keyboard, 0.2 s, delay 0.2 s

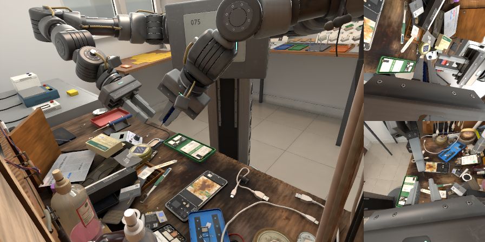R -123 248 522, 68 65 -35, -46 0 -89, 24. L -69 251 495, -57 77 30, -68 -64 35, 8. Base. Camera 425, -5 47 88, 99 11 0

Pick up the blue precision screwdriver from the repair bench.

R> d11 f12 s12 i9 e7 j1 z42 L> d40 f3 w7 k4 l7 x8
